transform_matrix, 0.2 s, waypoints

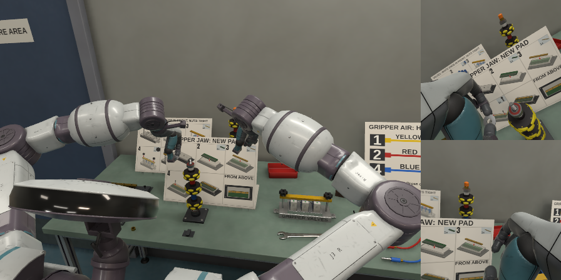R 774 -186 305, 16 34 -93, 92 -40 1, 16, tips 24 33 133, 26 83 135, 9 54 93. L 714 64 281, -1 0 -100, -100 -9 1, 7, tips 23 -37 133, 27 -73 135, 9 -56 79. Base. Camera -213 -333 798, 88 24 -41, 23 -97 -6
right matrix: 0.369 0.916 0.156 0.774 0.853 -0.400 0.335 -0.186 0.370 0.009 -0.929 0.305; gripper: 0.016; thumb: 0.024 0.033 0.133; index: 0.026 0.083 0.135; middle: 0.009 0.054 0.093
left matrix: 0.090 -0.996 -0.011 0.714 -0.996 -0.090 0.003 0.064 -0.004 0.010 -1.000 0.281; gripper: 0.007; thumb: 0.023 -0.037 0.133; index: 0.027 -0.073 0.135; middle: 0.009 -0.056 0.079
base: 0.000 0.000 0.000

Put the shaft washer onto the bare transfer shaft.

right matrix: 0.369 0.916 0.155 0.775 0.852 -0.400 0.336 -0.187 0.370 0.008 -0.929 0.305; gripper: 0.015
left matrix: 0.012 -1.000 0.000 0.731 -1.000 -0.012 -0.006 0.048 0.006 0.000 -1.000 0.281; gripper: 0.000; thumb: 0.024 -0.042 0.132; index: 0.027 -0.071 0.134
